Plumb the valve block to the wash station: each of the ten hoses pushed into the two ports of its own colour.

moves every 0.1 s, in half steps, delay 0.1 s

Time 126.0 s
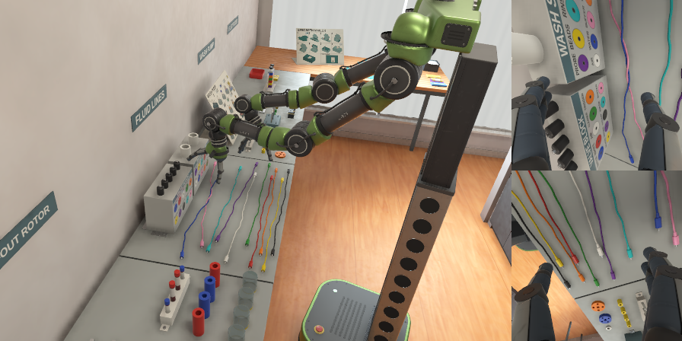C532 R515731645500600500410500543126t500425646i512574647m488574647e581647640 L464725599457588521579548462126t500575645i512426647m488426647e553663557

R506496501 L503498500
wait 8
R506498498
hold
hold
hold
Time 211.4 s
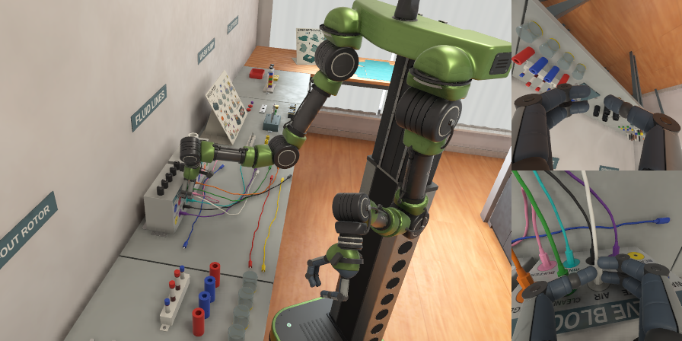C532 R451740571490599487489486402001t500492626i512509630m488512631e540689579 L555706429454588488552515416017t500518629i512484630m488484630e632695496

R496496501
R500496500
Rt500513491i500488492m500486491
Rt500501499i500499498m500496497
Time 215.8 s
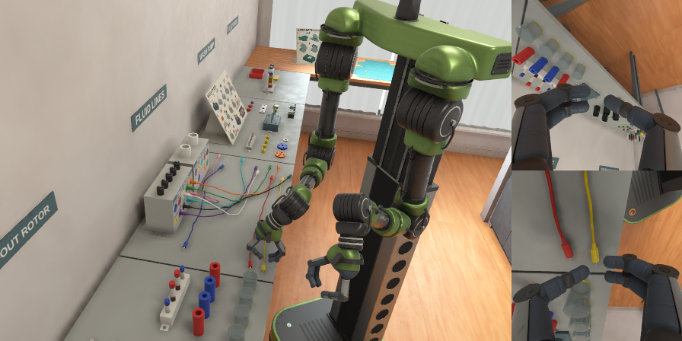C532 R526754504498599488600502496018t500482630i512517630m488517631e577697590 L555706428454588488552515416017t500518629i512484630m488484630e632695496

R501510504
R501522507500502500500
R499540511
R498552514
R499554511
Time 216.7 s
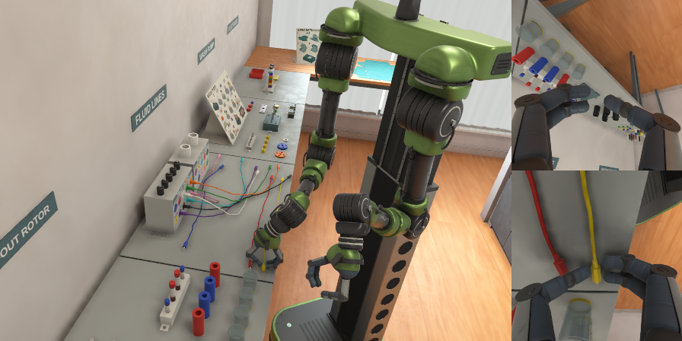C532 R526764506498599488600502495012t500485630i512514630m488514631e577697591 L555706428454588488552515416017t500518629i512484630m488484630e632695496

Rt500501500i500495500m500499500
Rt500499500i500495500
Rt500505497i500497498m500496498
Rt500515490i500491494m500488494
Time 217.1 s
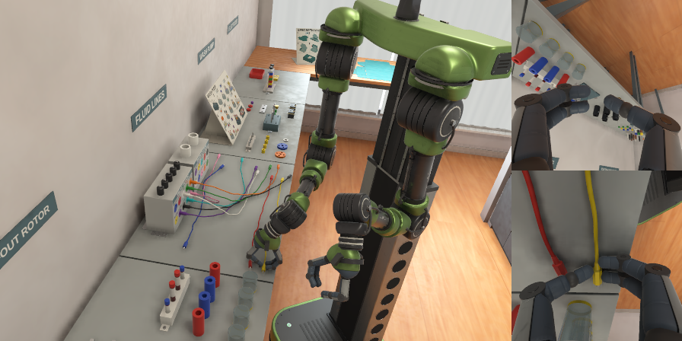C532 R526765506498599488600502495007t500487630i512510631m488513631e577697591 L555706428454588488552515416017t500518629i512484630m488484630e632695496

Rt500522482i500485489m500482489
Rt500523481i500483488m500481488
R500498503500502500500t500520484
R494484505500504500500t500518486
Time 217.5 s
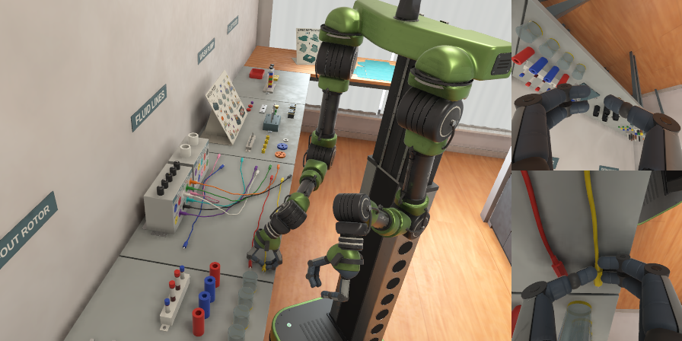C532 R526765506498599488600502495002t500492625i512510630m488512630e577697591 L555706428454588488552515416017t500518629i512484630m488484630e632695496

R485468510500510500500
R462450526500526500500
R436440541500546500500
R410442557500564500500
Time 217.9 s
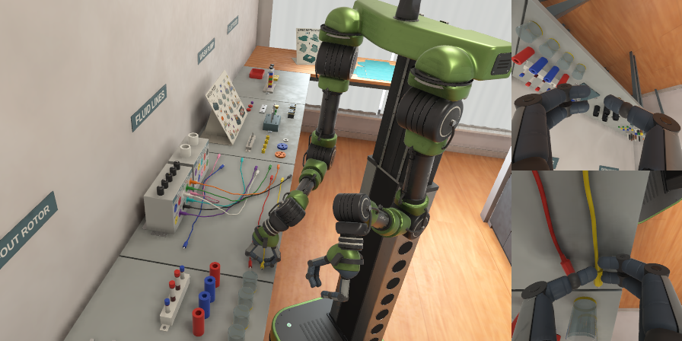C532 R523761507497599488599502490001t500492625i512510630m488512630e577697591 L555706428454588488552515416017t500518629i512484630m488484630e632695496

R391452569502576499500
R380464575502582499500
R376474578502584499500
R375482581502586499500
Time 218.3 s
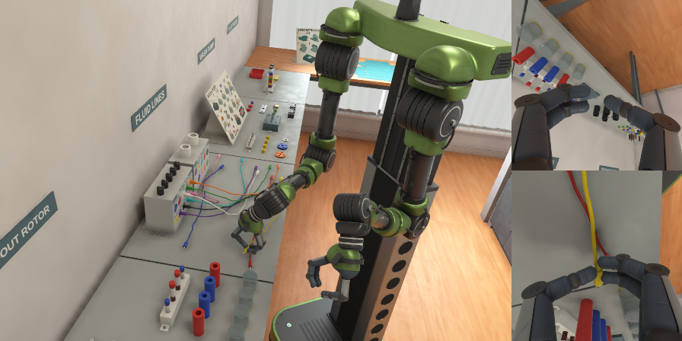C532 R508753517494599490589501454001t500492625i512510630m488512630e575697586 L555706428454588488552515416017t500518629i512484630m488484630e632695496

R377488583502586499500
R376492586503586498500
R376496586502586499500
R378500584502586499500
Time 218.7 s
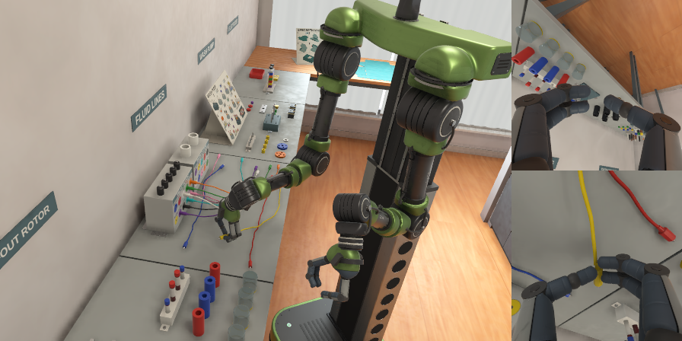C532 R488751529492599493559500419001t500492625i512510630m488512630e566696578 L555706428454588488552515416017t500518629i512484630m488484630e632695496

R383502581502584499500
R391508572502580499500
R399512560502574499500
R417514543502558499500
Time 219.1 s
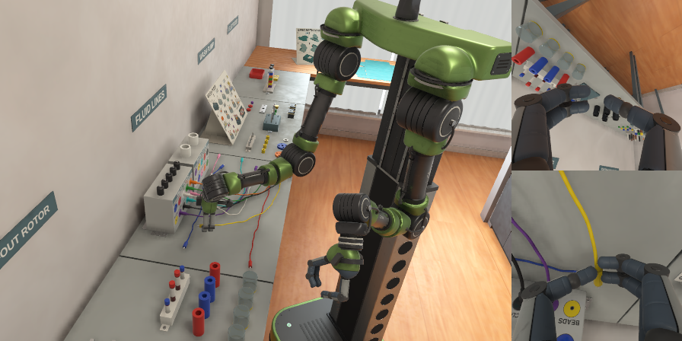C532 R469752542491600498517499402001t500492625i512510630m488512630e550692572 L555706428454588488552515416017t500518629i512484630m488484630e632695496

R435512531501540502500
R460506517501522502500
hold
R494498502500504500500
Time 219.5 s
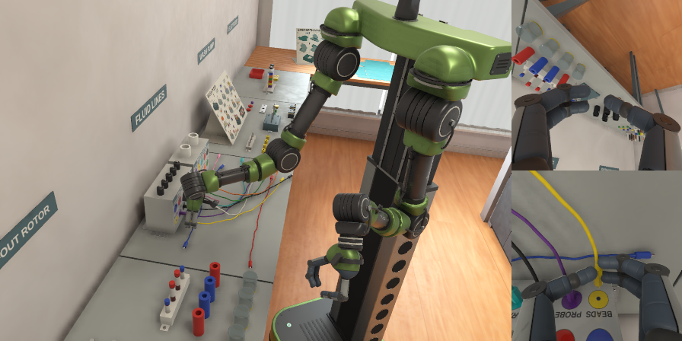C532 R457754547491600501491500400001t500492625i512510630m488512630e537686568 L555706428454588488552515416017t500518629i512484630m488484630e632695496

hold
hold
hold
R488500502
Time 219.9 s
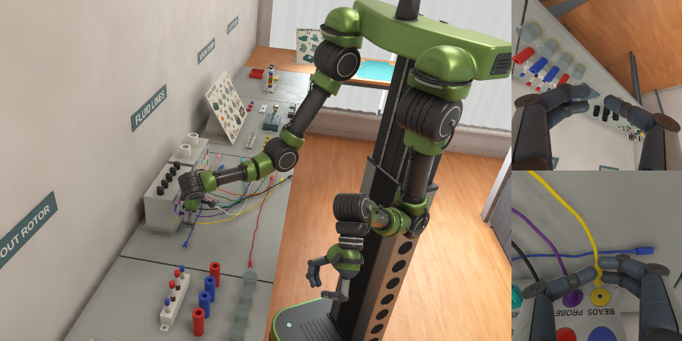C532 R457754548491600501489500401001t500492625i512510630m488512630e536685568 L555706428454588488552515416017t500518629i512484630m488484630e632695496

R476500501
R468500502
R470500504
R474498506
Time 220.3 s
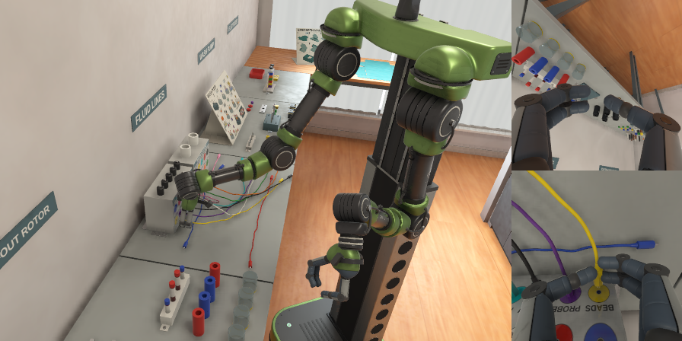C532 R453755548491600501489500401001t500492625i512510630m488512630e533684567 L555706428454588488552515416017t500518629i512484630m488484630e632695496

R477498506
R474496506499502498500
R469496506499502496500
R462496507499504496500
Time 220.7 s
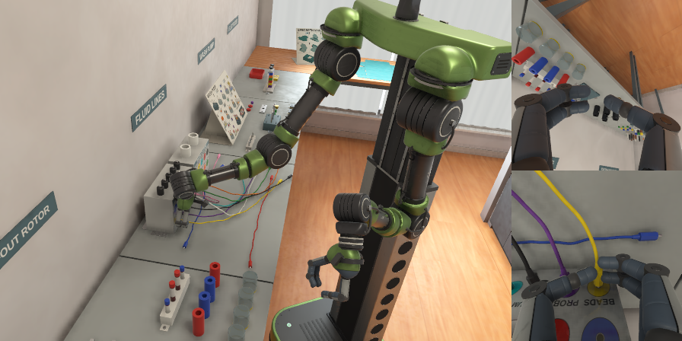C532 R450755548492600501489500401001t500492625i512510630m488512630e529681566 L555706428454588488552515416017t500518629i512484630m488484630e632695496

R457496506
R461496506499502498500
hold
R480496503500500503500
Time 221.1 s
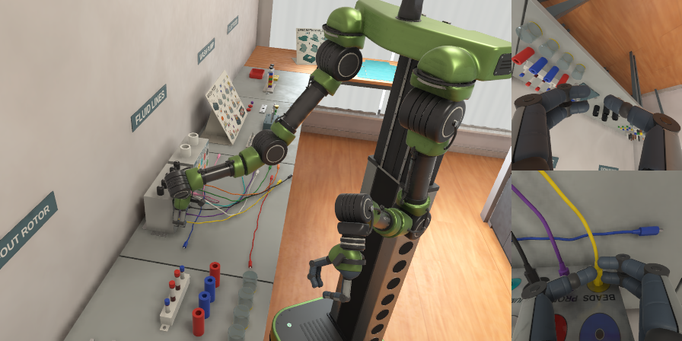C532 R448755549495600501488501401001t500492625i512510630m488512630e524677565 L556706428454588488552516416017t500518629i512484630m488484630e632695496

R493498501499500506500
R500498500501498507500
R507498499499498506500
hold
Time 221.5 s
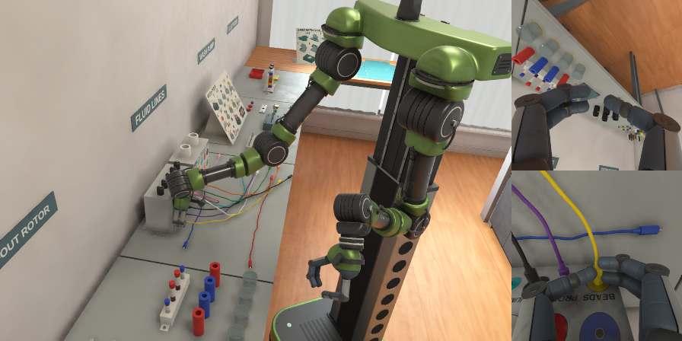C532 R448755549493600501488500401001t500492625i512509629m488511630e526679565 L555706428454588488552515416017t500518629i512484630m488484630e632695496

R506498501
hold
hold
hold
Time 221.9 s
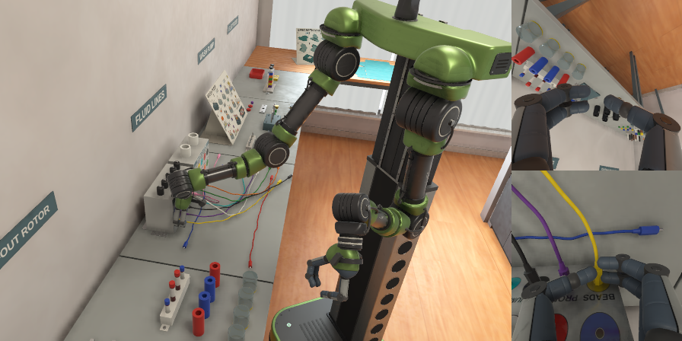C532 R448755548492600501488500401001t500492626i512509629m488511631e527680566 L555706429454588488552515416017t500518629i512484630m488484630e632695496

hold
Rt500516488i500485491m500483489
Rt500507495i500494496m500491494
Rt500495502i500504500m500501499
Rt500491504i500507501m500505500
Rt500490504i500508502m500506500
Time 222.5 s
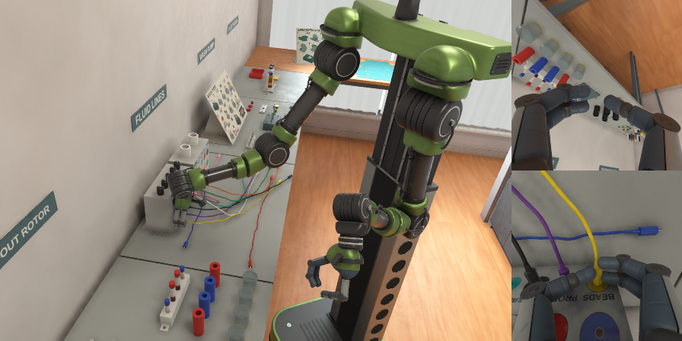C532 R448754548492600501488500401005t500490626i512511629m488512631e528680566 L555706428454588488552515416017t500518629i512484630m488484630e632695496

Rt500491504m500505500
Rt500497501i500502501m500502500
Rt500501500
R506488501500498500500m500499500
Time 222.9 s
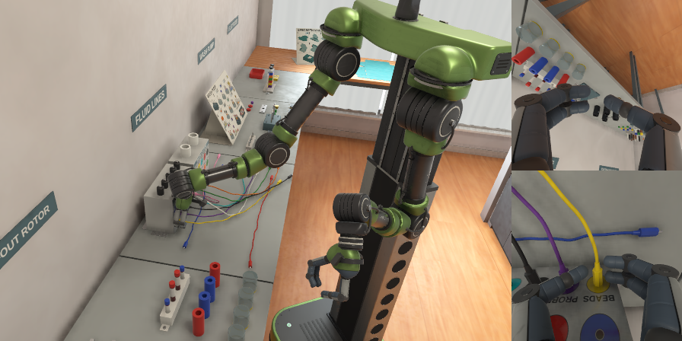C532 R448755548492600501488500401019t500480630i512517631m488517631e528680566 L555706428454588488552515416017t500518629i512484630m488484630e632695496

R510472500500496500500
R525462496500486500500
R543460489501472502500
R565470476501454502500
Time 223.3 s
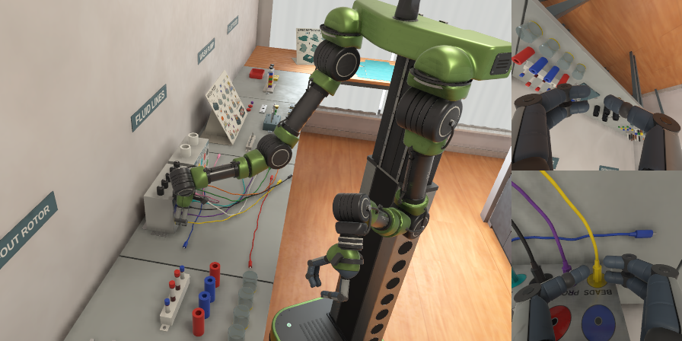C532 R450751548492600501492500400017t500482630i512517631m488517630e530682566 L555706428454588488552515416017t500518629i512484630m488484630e632695496

R589480457500436503500
R606488441500422503500
R616496428500414503500
R621500421500410503500
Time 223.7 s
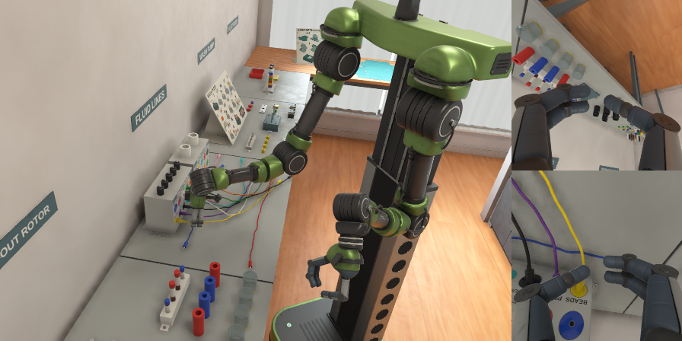C532 R463748541491600498526500404017t500482630i512517631m488516630e545689570 L555706428454588488552515416017t500518629i512484630m488484630e632695496

R623504420500410503500
R626506420500410503500
R625508423500408503500
R625510423498408501500
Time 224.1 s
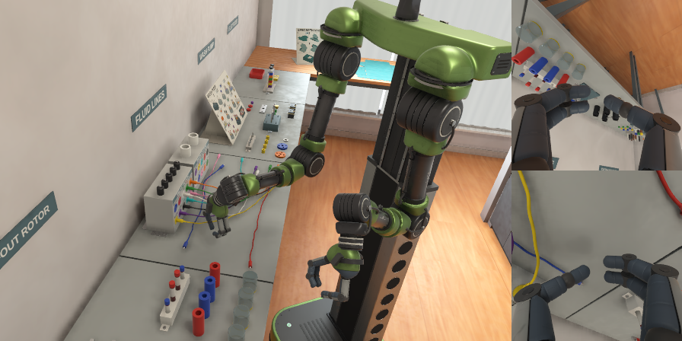C532 R482749528491599494569501427017t500483630i512517631m488516630e562695575 L555706428454588488552515416017t500518629i512484630m488484630e632695496

R624512424498410501500
R621516427497412500500
R615520432497416500500
R599520442497426500500
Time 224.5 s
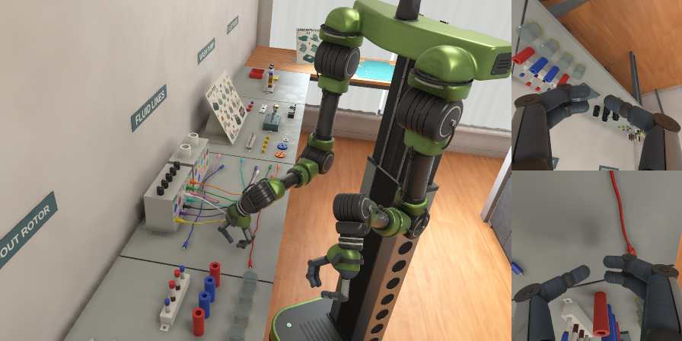C532 R502751516495599490595502468017t500483630i512517631m488516630e573697583 L555706428454588488552515416017t500518629i512484630m488484630e632695496

R579518455497442500500
R555512469497460500500
R532508485
hold
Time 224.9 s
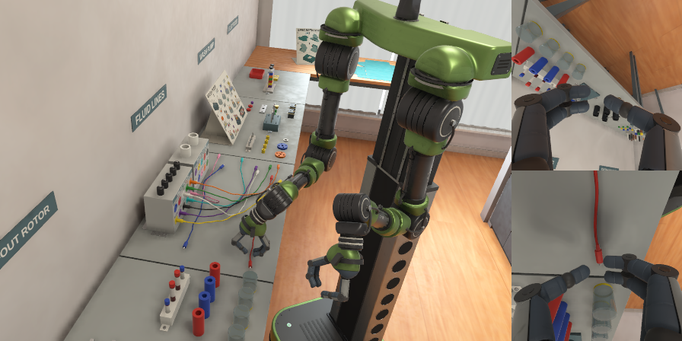C532 R513753509498599489600502497017t500483630i512517631m488516630e577697589 L555706428454588488552515416017t500518629i512484630m488484630e632695496

hold
R503500500
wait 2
R501510504
R499522508
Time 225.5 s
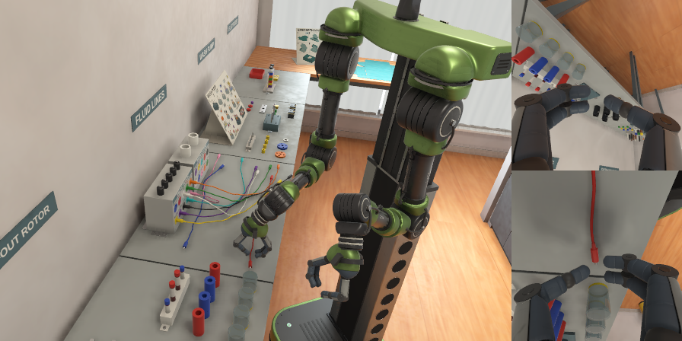C532 R515754508498599488600502501017t500483630i512517631m488516630e577697589 L555706428454588488552515416017t500518629i512484630m488484630e632695496

R499540511
R497552512
R499554511
R499548508498502501500t500504500i500496500m500496500
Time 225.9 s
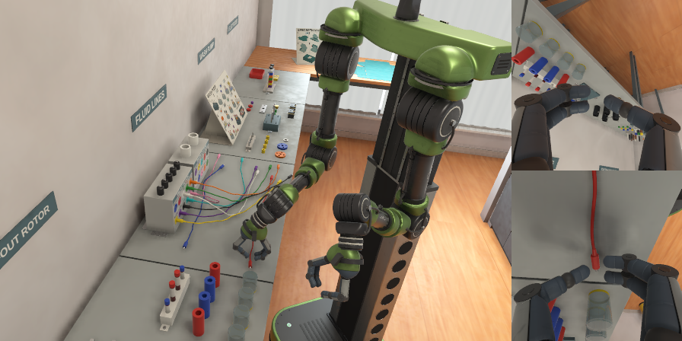C532 R514759509499599488600502501017t500483630i512517631m488516630e577697590 L555706428454588488552515416017t500518629i512484630m488484630e632695496

R501532504t500505500i500495500m500495500
Rt500505500i500495500m500495500
Rt500505500i500495500m500495500
Rt500499500i500495500m500501500
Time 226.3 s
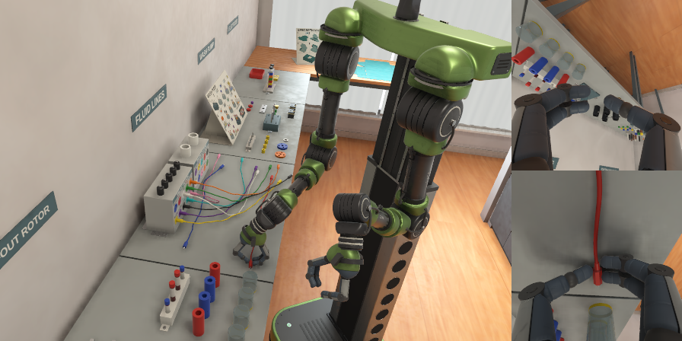C532 R514765510498599487600502500009t500487630i512513631m488513631e577697590 L555706428454588488552515416017t500518629i512484630m488484630e632695496

Rt500501500i500499500m500499500
Rt500510494i500493496m500492496
Rt500519486i500487491m500485491
R500498503t500524479i500482487m500480487
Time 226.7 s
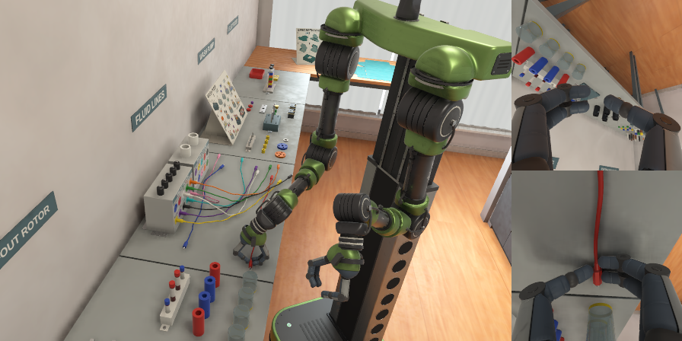C532 R514765510498599487600502500006t500488629i512510631m488512631e577697590 L555706428454588488552515416017t500518629i512484630m488484630e632695496

R497484505500504500500t500522481i500482488
R489462512502510499500t500518486m500481488
R471432528500524497500
R451410544499542496500
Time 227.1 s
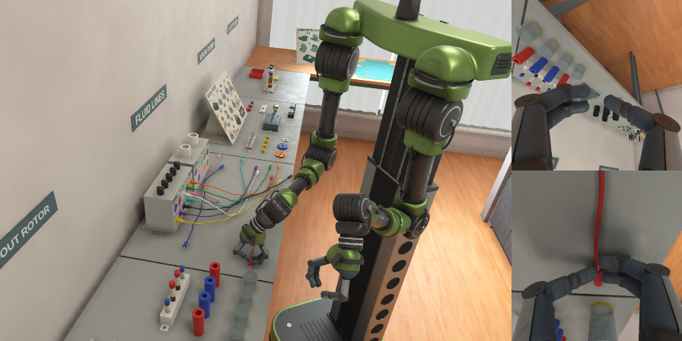C532 R513763510498599488600502498001t500492625i512510630m488512630e577697590 L555706428454588488552515416017t500518629i512484630m488484630e632695496

R430404563499562493500
R417410576499576493500
R408424586499584493500
R401440591499588493500
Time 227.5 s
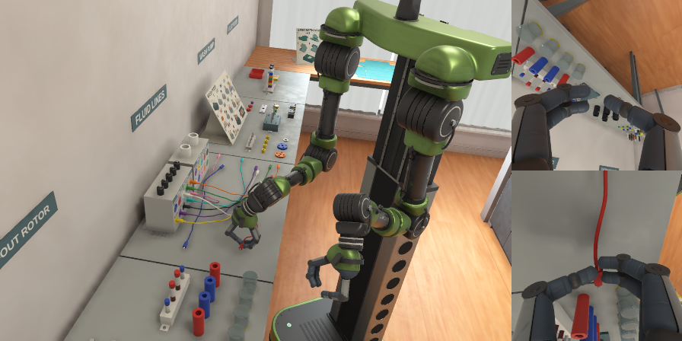C532 R504750518498599488596499471001t500492625i512510630m488512630e576697588 L555706428454588488552515416017t500518629i512484630m488484630e632695496

R401456594497590492500
R402468598497590492500
R403478600495590494500
R404484602496588495500
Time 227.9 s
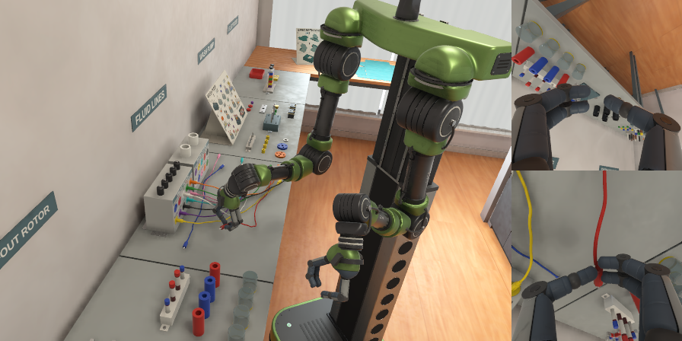C532 R488742533496599487572494430001t500492625i512510630m488512630e569696582 L555706428454588488552515416017t500518629i512484630m488484630e632695496

R406490600496588495500
R408494596495588497500
R412496585495586497500
R418500573495578497500
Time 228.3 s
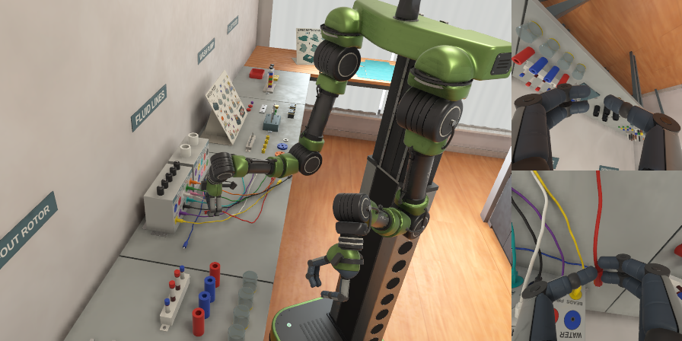C532 R473740548493599486531489406001t500492625i512510630m488512630e559695579 L555706428454588488552515416017t500518629i512484630m488484630e632695496

R427500553496562498500
R441500535497544500500
R461498518498526501500
hold
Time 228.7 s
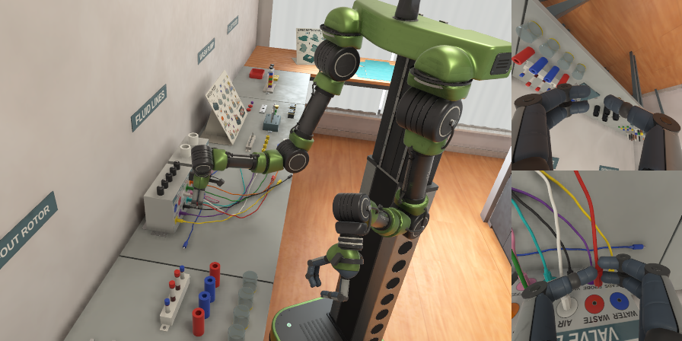C532 R461740557490599487494486401001t500492625i512510630m488512630e547691577 L555706429454588488552515416017t500518629i512484630m488484630e632695496

hold
R500498503
hold
hold
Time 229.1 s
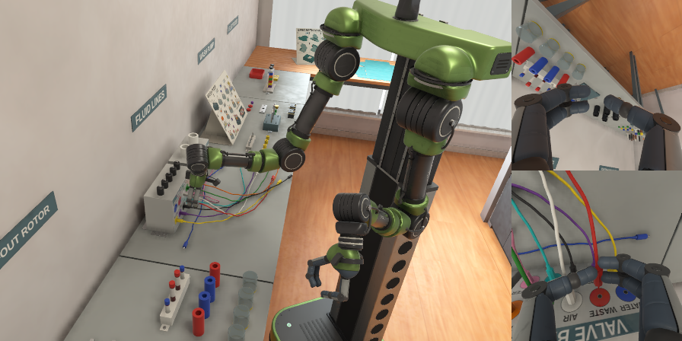C532 R458740558488598487489486402001t500492625i512510630m488512630e544690577 L555706429454588488552515416017t500518629i512484630m488484630e632695496

R488500502
R477498500
R470498501
R470498504
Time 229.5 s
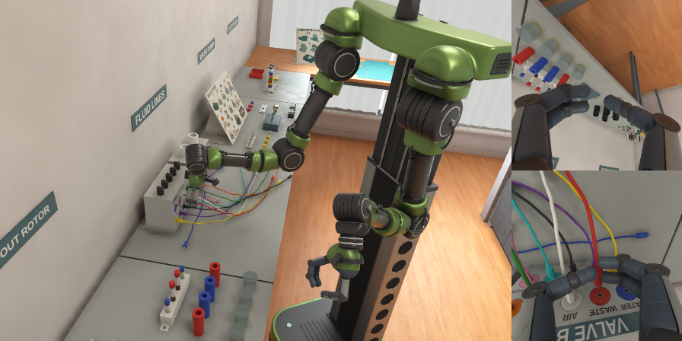C532 R457740559488598487489486402001t500492625i512510630m488512630e543690576 L555706429454588488552515416017t500518629i512484630m488484630e632695496

R473498504
R475498504
R474498506500502497500
R469496506499502496500
